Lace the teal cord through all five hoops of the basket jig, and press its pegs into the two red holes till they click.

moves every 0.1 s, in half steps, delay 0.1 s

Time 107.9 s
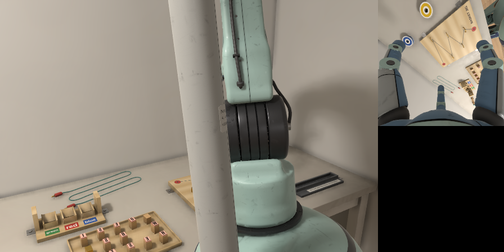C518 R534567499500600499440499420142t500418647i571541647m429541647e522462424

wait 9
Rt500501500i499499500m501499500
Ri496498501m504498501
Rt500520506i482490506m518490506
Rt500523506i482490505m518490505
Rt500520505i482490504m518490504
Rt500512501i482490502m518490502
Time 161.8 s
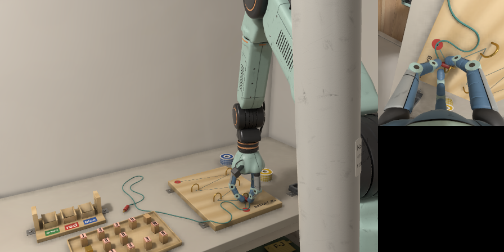C518 R542629465504600494452507587017t500493646i517509645m480511647e543489429

Ri506508499
Ri508509500m498501500
Ri512509502
Ri508503503
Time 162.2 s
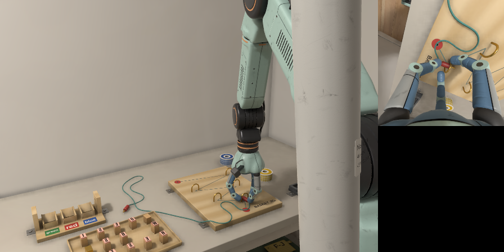C518 R542629465504600494452507587028t500493646i524518644m475514647e543489429

Ri501497502
Ri496494501
Ri495495500
Ri496497500
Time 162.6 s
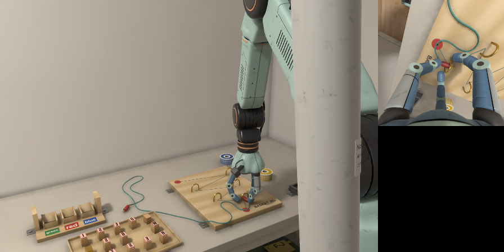C518 R542629465504600494452507587029t500492646i527516647m475514647e543489429

hold
R497500505
R493500514
R490500519
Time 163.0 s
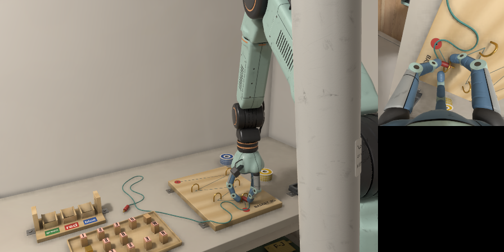C518 R542629465504600494452507587027t500492646i525515647m475514647e543489429

R489500520
R490500516
hold
hold
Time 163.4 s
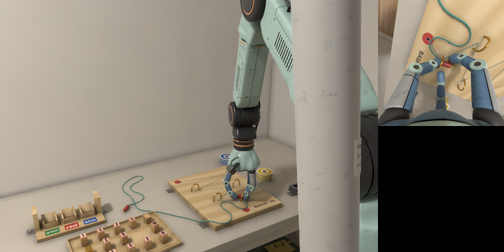C518 R540629469504600494452507587027t500492647i524514647m475514647e542490430

Rt500499500i499499500m502499500
Rt500491498i493496501m507496501
Rt500491498
Rt500491498i493496501m507496501
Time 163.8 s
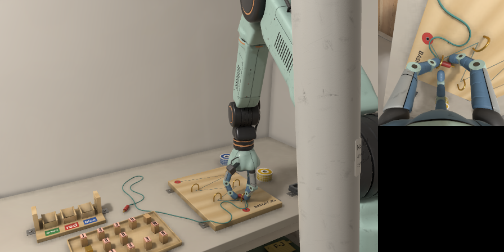C518 R540629469504600494452507587026t500487646i522513647m478512647e542491430

Rt500487500i492495500m509495500
Rt500484501i491494499m509495499
Rt500482502i492495499m508495499
Rt500486501m505497499
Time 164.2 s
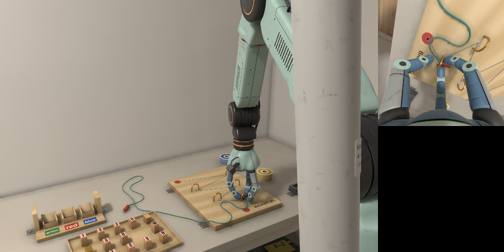C518 R540629469504600494452507587023t500471646i513507648m488507648e542491430

Ri495498499m504498499
Rt500497500i493497497m506498497
Ri491497496m508498496
Ri490497495m510497495
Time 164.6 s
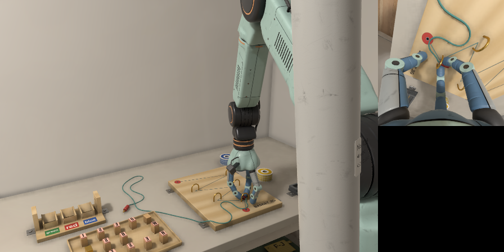C518 R540629469504600494452507587026t500460647i510505648m489505647e542490430

Ri490497494m511497495
R500502500i490498494m512498495
hold
hold
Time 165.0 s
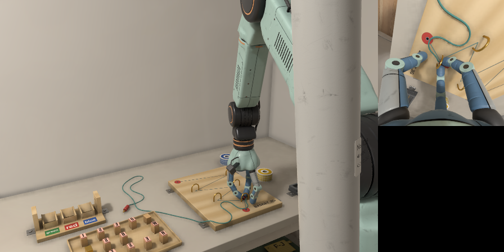C518 R540629469504600494452507587024t500461647i510504646m491505647e542491430

hold
R495500512500498500500
R489500523500496500500
R482500521500494500500
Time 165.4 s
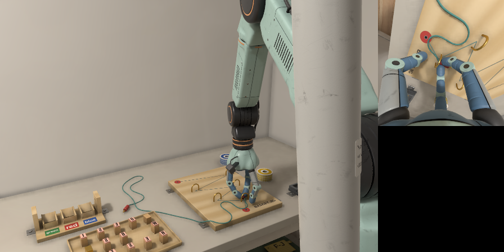C518 R539629471504600494451507587024t500461647i510504646m491504647e542491431

R476500513
R470500497
R467500481
R471500467
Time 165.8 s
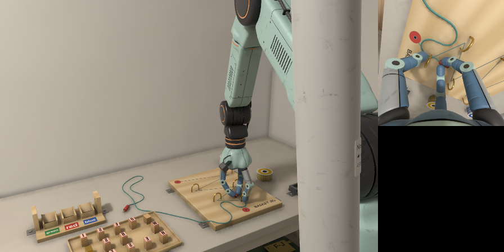C518 R533629472504600494449507586024t500461647i510504646m491504647e539492431

R474500459500502500500
R477500456
R480500462500502500500
R477500477498502501500
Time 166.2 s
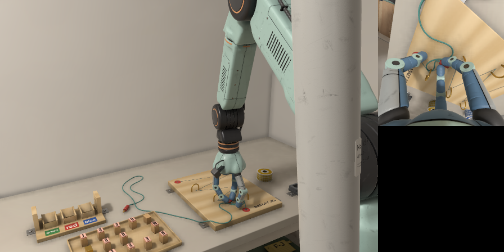C518 R528629463504600494450507586024t500461647i510504646m491504647e535490427

R475500495498502501500
R475500511500502500500
R477500520500502500500
R489500515
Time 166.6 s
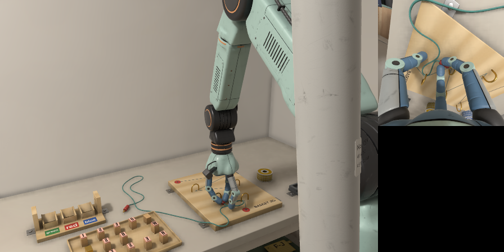C518 R523629463504600494451507587024t500461647i510504646m491504647e533490426

R497500505
hold
hold
Rt500513501i507504499m493504499
Rt500509504
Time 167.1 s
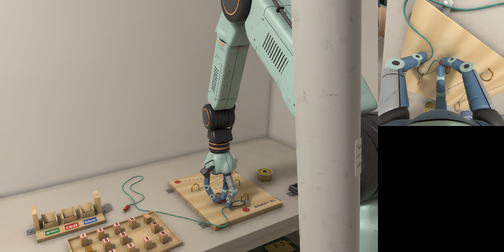C518 R522629464504600494451507587024t500461647i510504646m491504647e532491427

Rt500510503i507504499
Rt500513501i508505500m493504499
Rt500517498i510507501m491506501
Rt500517496m490506501
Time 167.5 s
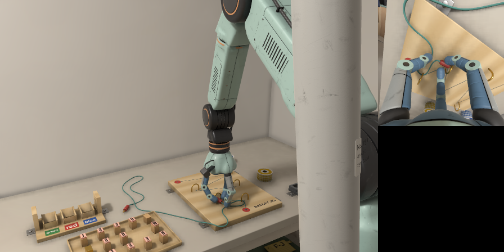C518 R522629464504600494451507587026t500473650i517508645m485508645e532491427

Rt500510497i505504501
hold
hold
R497502505t500501500
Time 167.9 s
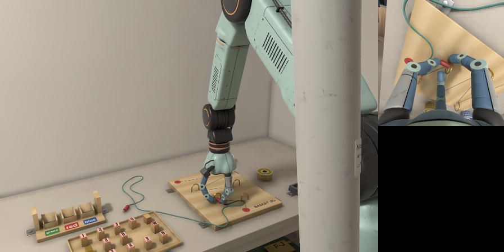C518 R522629464504600494451507587029t500489646i524514646m476514646e532491427

R492502512
R490500516
R490500519
R490500519
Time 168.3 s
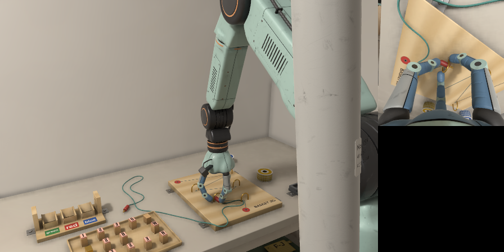C518 R520629467504600494451507587029t500490646i524514646m475514646e532492428

R492500518
R495500512
hold
hold
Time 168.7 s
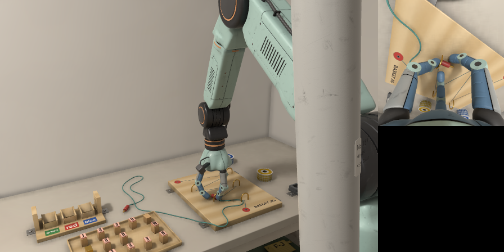C518 R519629470504600493451508587029t500490647i524514646m475514646e531494429

Rt500502499
hold
Rt500503499
R498500501
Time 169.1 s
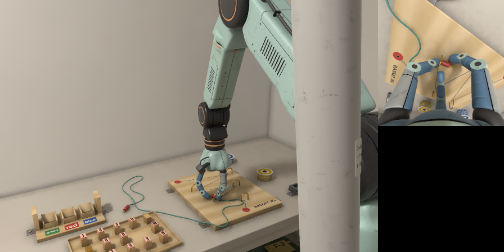C518 R519629470504600494451507587029t500490647i524514646m475514646e531494429

Rt500504499
hold
R498502501t500504499
hold
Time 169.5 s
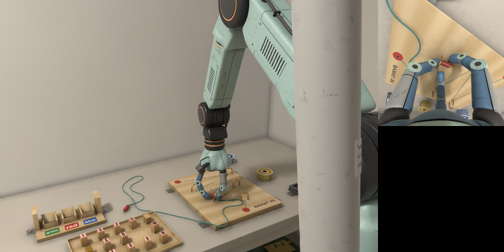C518 R519629470504600494451507587028t500490647i524514646m475514646e531494429

hold
Rt500503498
Rt500492498i493496502m507496502
hold
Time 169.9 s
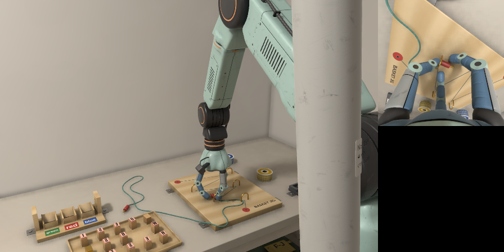C518 R519629470504600494451507587028t500491647i524514646m475514646e531494429

Rt500491497i493496501m507496501
R500500500t500490498i491495500m509495500
Rt500485501i490495499m510495499
Rt500481503i491495499m509495499
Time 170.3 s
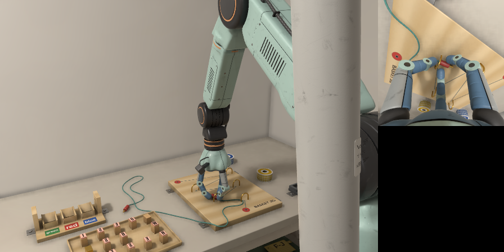C518 R518629470504600494451507587023t500481644i517510648m482510648e531494429

Rt500484502m506497498
Ri495498498m505497498
Rt500496500i493497496m508497496
Ri491497495m510497495
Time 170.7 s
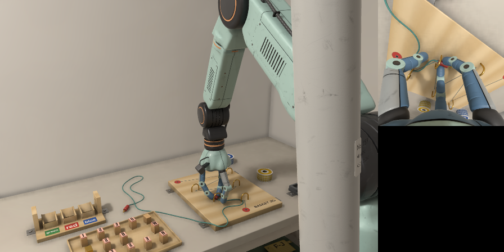C518 R519629470504600494451507587027t500461646i511505648m488506648e531494429

Ri490497494m512497494
Ri490499495m512498495
Ri489500495m513499495
hold
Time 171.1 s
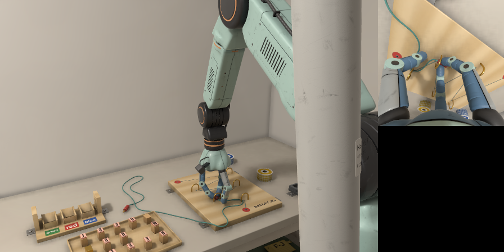C518 R519629470504600494451507587024t500460646i510503646m491504646e531494429

R498500504500504500500
R492500521500518500500
R491500535500532500500
R506500534500536500500
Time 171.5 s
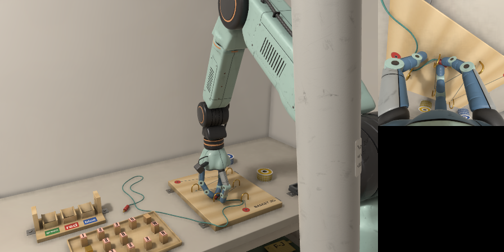C518 R518629472503600493457507590024t500460646i510504646m491504647e531495430

R530500525501536502500
R553500512501536502500
R566500509500536500500
R566500512500536500500
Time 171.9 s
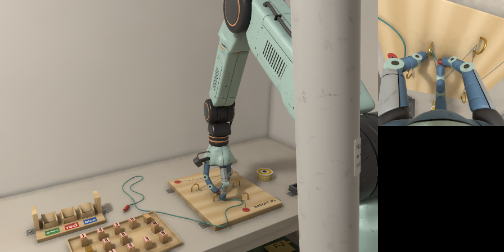C518 R523629478501600493483507598024t500460646i510504647m491504647e535496432

R560500517500528500500
R542500524500500500500
R528500529500476500500
R516500521500466497500
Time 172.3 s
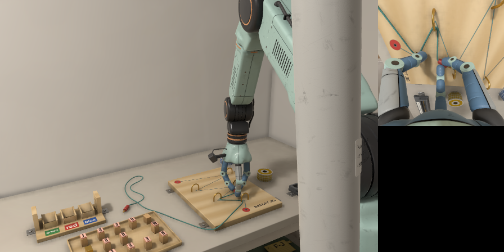C518 R536629481499600493499507600024t500460646i510504647m491504647e542496435

R512500511502462499500
R523500499500462500500
R530500492500464500500
R514500495500468500500
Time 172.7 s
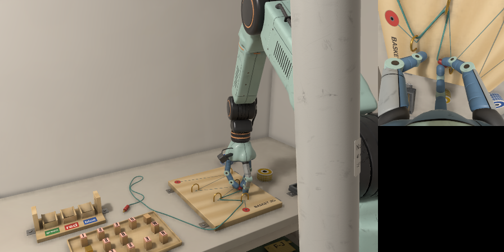C518 R540629484502600493472507596024t500460646i510505647m491504647e544497436

R493500504502474499500
R481500514500482497500
R482500519500490500500
R489502512500496500500
